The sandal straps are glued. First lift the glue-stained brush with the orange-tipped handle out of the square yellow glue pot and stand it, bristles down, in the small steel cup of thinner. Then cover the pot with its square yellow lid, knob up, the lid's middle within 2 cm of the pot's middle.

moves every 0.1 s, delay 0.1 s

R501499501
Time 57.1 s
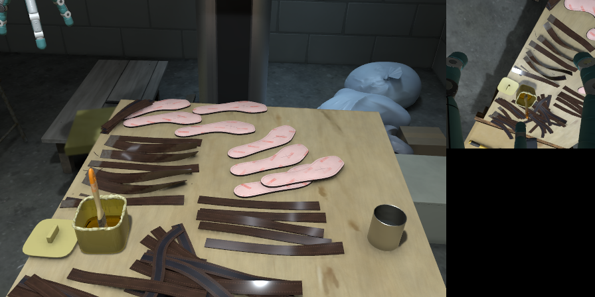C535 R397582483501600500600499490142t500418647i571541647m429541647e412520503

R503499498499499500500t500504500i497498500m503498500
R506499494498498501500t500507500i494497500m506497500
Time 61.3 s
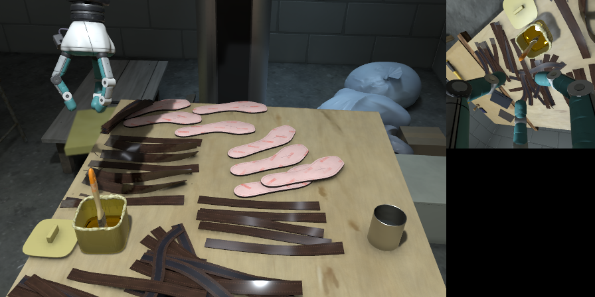C535 R435601433496591460591520537045t500469647i526515646m474515646e447545481

R501527501e500522499
R501526500e500522499
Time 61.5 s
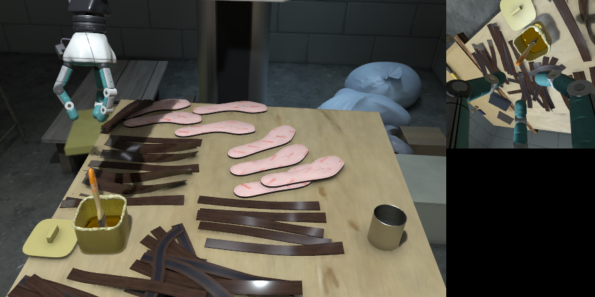C535 R435606433496591460591520537045t500469647i526515646m474515646e446550481

R500526500e500522499
R500526501e500522500
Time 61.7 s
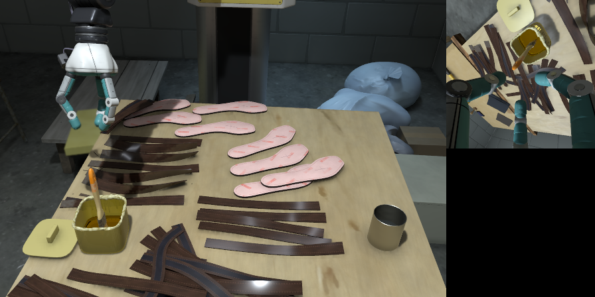C535 R435611433496591460591520537045t500469647i526515646m474515646e447555481

R500527501e500522499
R501527501e500522499
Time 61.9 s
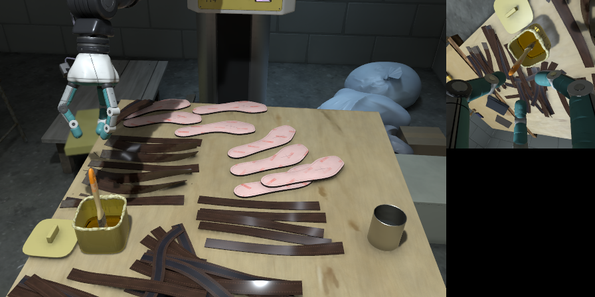C535 R435616433496591459591520537045t500469647i526515646m474515646e446560481

R501527501e500522499
R500526501e500522500
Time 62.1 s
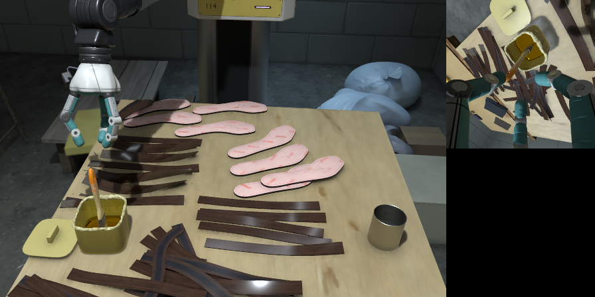C535 R435621433496591460591520537045t500469647i526515646m474515646e446565481

R500527501e500522499
R500526501e500522499
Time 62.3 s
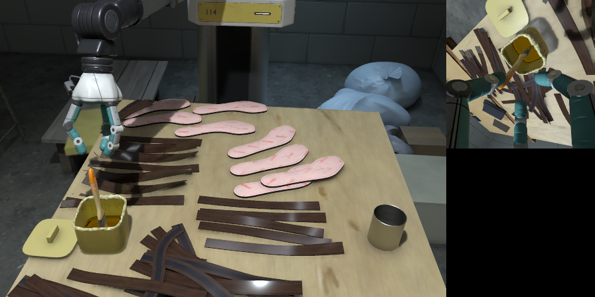C535 R435626433496591460591520537045t500469647i526515646m474515646e447570481

R501525501e500522500
R500522500e501522502
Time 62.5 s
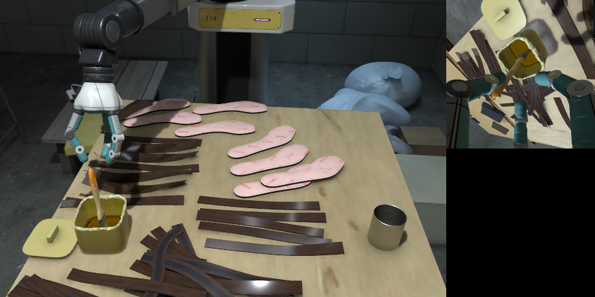C535 R435631433496591460591520537045t500469647i526515646m474515646e446575481

R500518500e501520502
R500512501e501513502
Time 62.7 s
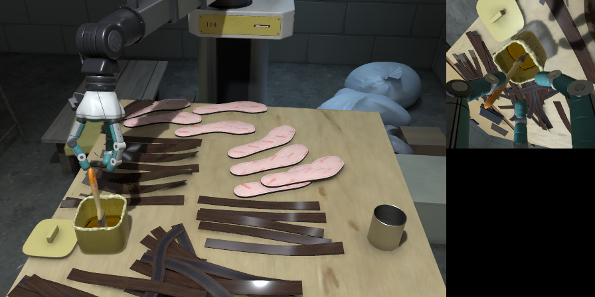C535 R435635433496591459591520537045t500469647i526515646m474515646e447580482

Re501506501
R501500501
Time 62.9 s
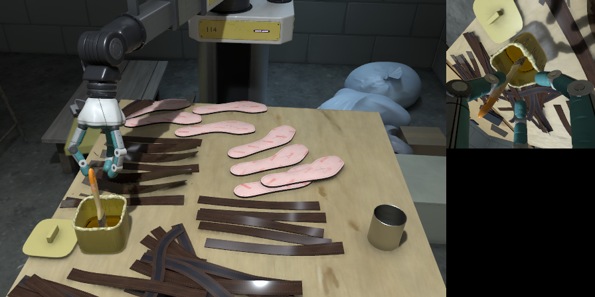C535 R435638433496591458591521537045t500469647i526515646m474515646e447583482

hold
hold
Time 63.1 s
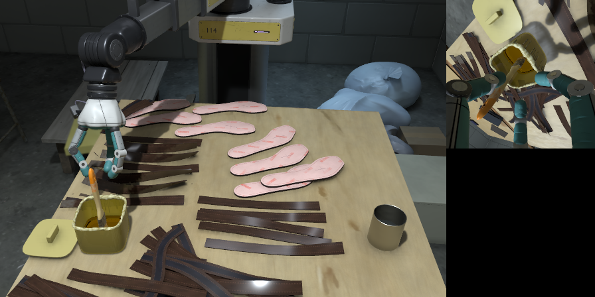C535 R435639433496591458591521537045t500469647i526515646m474515646e447583482

hold
R500501501
R500504501e500505500
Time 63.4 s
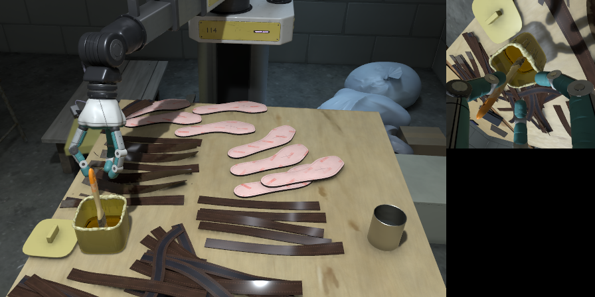C535 R435639433496591458591521537045t500469647i526515646m474515646e447583482

R500505500e500506500
R500503500e500504500
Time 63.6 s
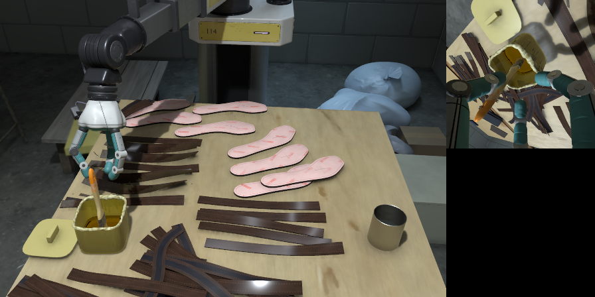C535 R435640433496591458591521537045t500469647i526515646m474515646e447584482

hold
R501499501
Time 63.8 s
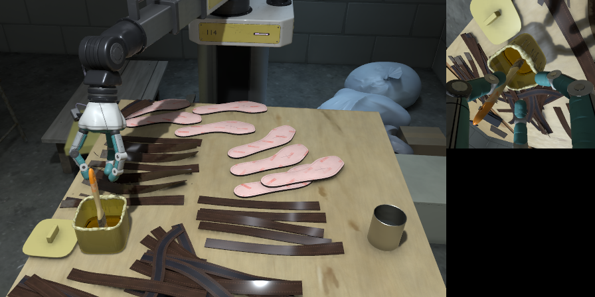C535 R435641433496591458591521537045t500469647i526515646m474515646e447585482

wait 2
R500499493t500503500i499499500m501499500
R499499486t500503499i498499499m502499499
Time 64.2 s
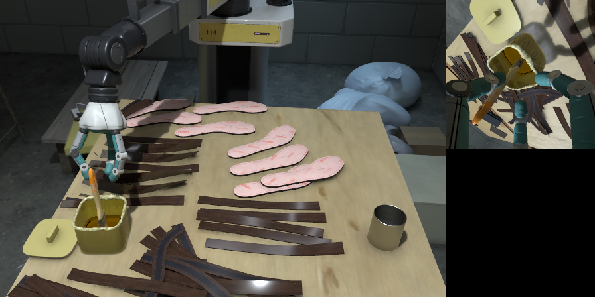C535 R435641433496591458591521537045t500469647i526515646m474515646e447585482

R499500479500499500500t500506498i493496498m507496498
R499499478t500503500i498499500m502499500
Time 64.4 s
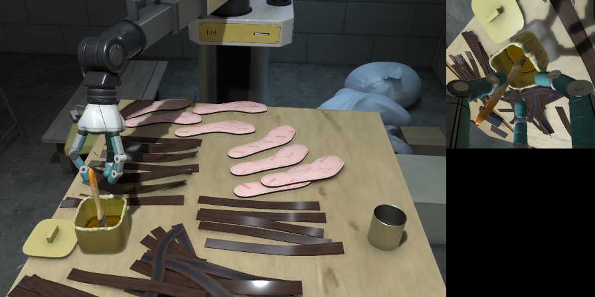C535 R435641430496591458591521537043t500471647i526515646m474515646e446585479

R499499482t500504501i497499501m503499501
R499499489i498499501m502499501
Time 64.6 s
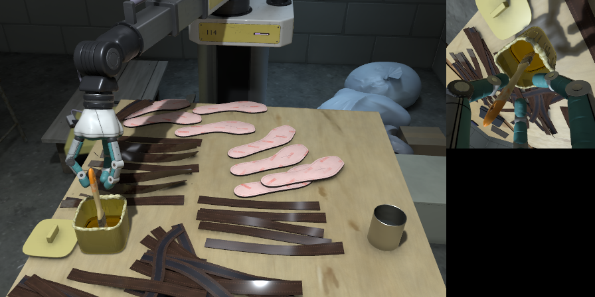C535 R435641425496591458590521538036t500474646i522513645m478513645e446585474

R500499496t500504500
Rt500501500i499499500m501499500
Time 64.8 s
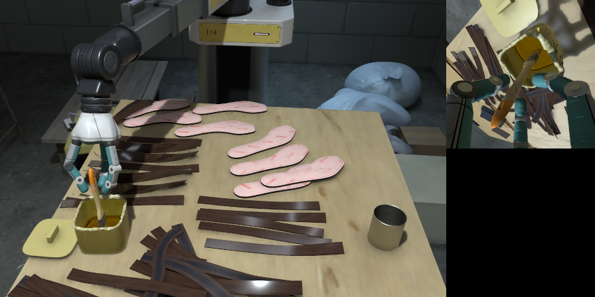C535 R434641422496591458590521537035t500476647i522513646m478513646e445585471

Rt500505498i495497498m505497498
Rt500502500i499500500m501500500
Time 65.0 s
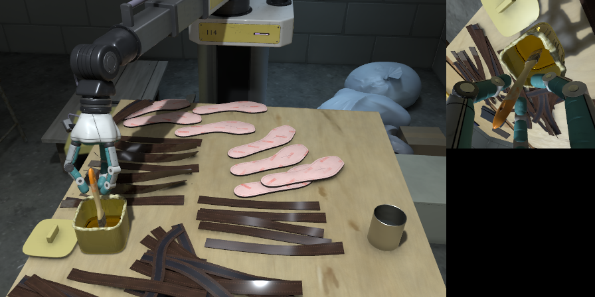C535 R434641422496591458590521537032t500477647i521512646m479512646e445585471

Rt500505500i497498500m503498500
Rt500506501i496497501m505497501
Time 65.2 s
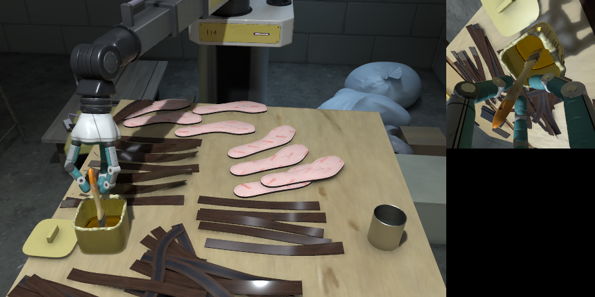C535 R434641422496591458590521537027t500480646i519511646m481511646e445585471

Rt500504501i492495501m508495501
Rt500505500i496498500m504498500
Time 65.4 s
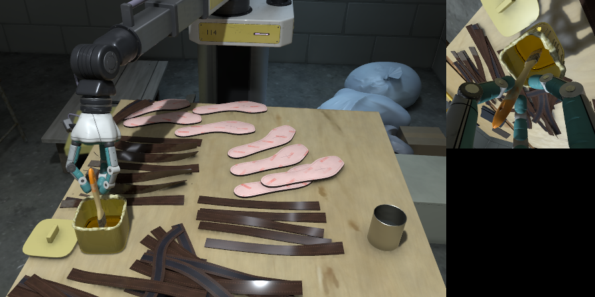C535 R434641422496591458590521537024t500482647i518510646m482510646e445585471

Rt500504500i496498500m504497500
Rt500504498i497498498m503498498
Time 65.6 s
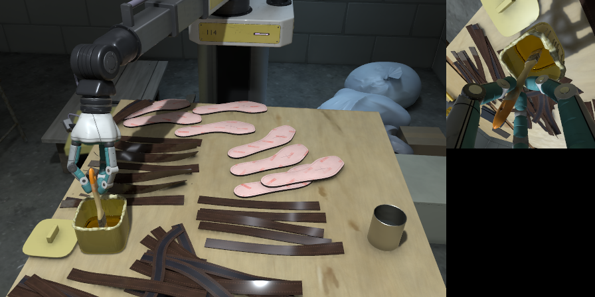C535 R434641422496591458590521537014t500486647i513508647m487508647e445585471

Rt500507497i492495496m509495496
Rt500510495i487493493m513492493
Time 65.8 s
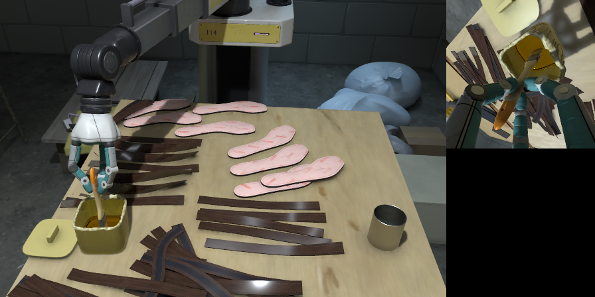C535 R434641422496591458590521537011t500487646i512507646m488507646e445585471

Ri488493494m512492493
Rt500509495i492495495m511491493
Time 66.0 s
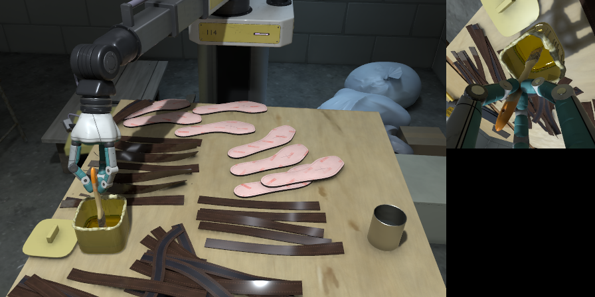C535 R434641422496591458590521537006t500489646i507504644m490507646e445585471

Rt500506497i497499498m506494496
Rt500505498i498499499
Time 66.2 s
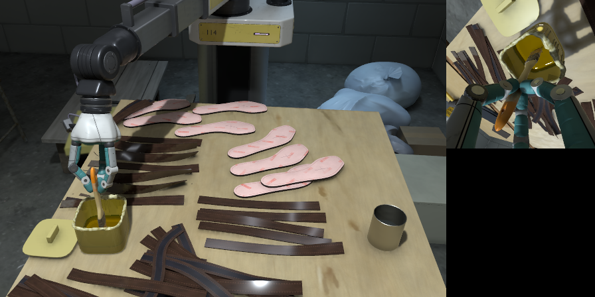C535 R434641422496591458590521537005t500489646i507504644m490507646e445585471

Rm505494497
Rm505493497
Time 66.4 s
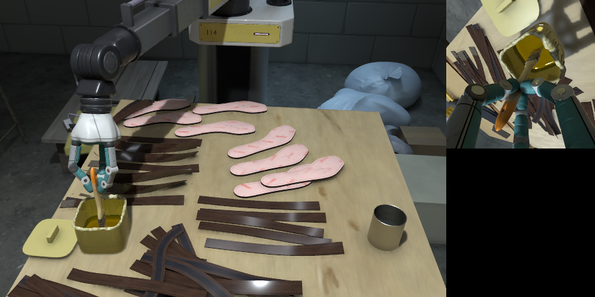C535 R434641422496591458590521537006t500489646i508504644m490507646e445585471

R500495500m504493497e500496500
R500487500t500505498i498499499e500488500
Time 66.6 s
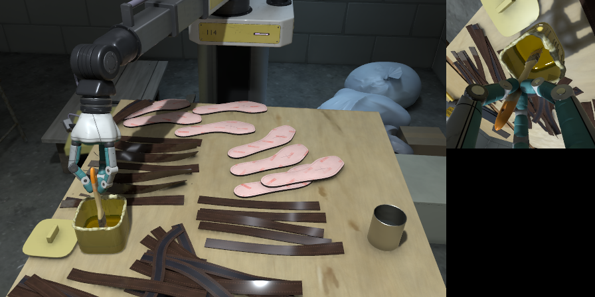C535 R434641422496591458590521537006t500488646i508504644m490507646e445585471

R501479501i499499499m504494497e500481501
R501472501t500504498i499500500e501478503
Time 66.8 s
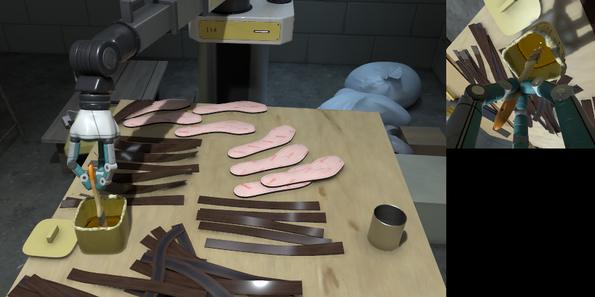C535 R434638421496591458590521537006t500488646i508504644m489507646e445583471

R501470501m503494498e501477504
R500470501i500500501e500477503
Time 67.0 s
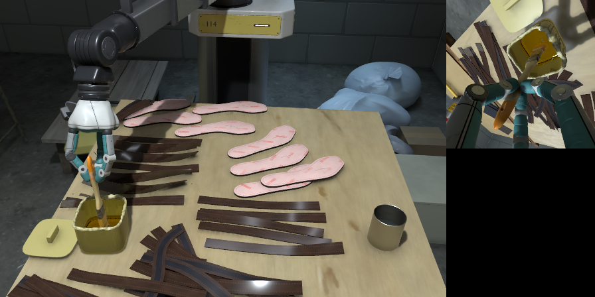C535 R435632421496590457590521537007t500488646i508504644m489507646e445578471

R500471501m502495498e500478502
R500472500t500504498e500478500
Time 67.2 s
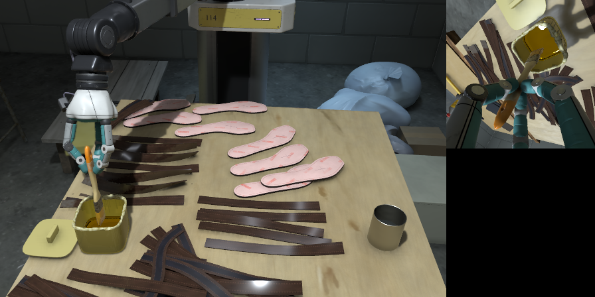C535 R435627422496590456590522537007t500488646i508505645m489506647e446573472

R500474500t500503499e500478499
R500478501i501500500e500478496
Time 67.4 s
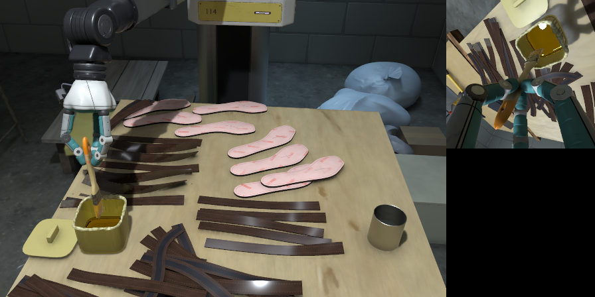C535 R434622421496590457590522537007t500488646i508505645m489506646e445568472

R501486501m502496498e500486497
Ri500500499m503497498
